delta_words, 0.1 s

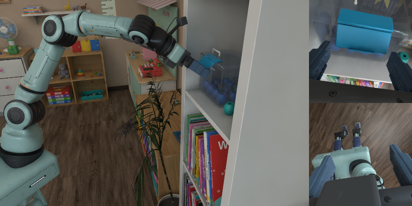R -414 192 279, 0 100 0, -54 0 -84, 94. L 136 245 723, 79 59 17, 21 0 -98, 94. Camera 359, -2 45 89, 100 3 0

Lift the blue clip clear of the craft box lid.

R right 0 L right 2 up 1 away 1 tipaway 1 tipright 2
